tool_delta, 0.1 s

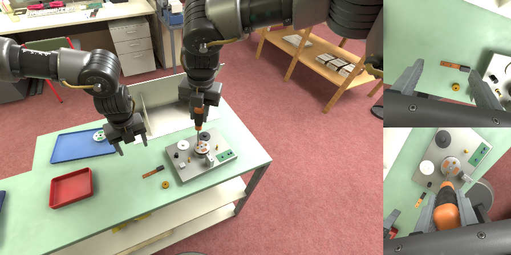R 23 410 401, 0 100 0, 96 0 -27, 29. L -198 517 361, 0 100 0, 89 0 46, 72. Base. Camera 649, 0 76 65, 100 0 0

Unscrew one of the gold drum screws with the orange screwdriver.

R499500499500500559471 L500500500 B500500500
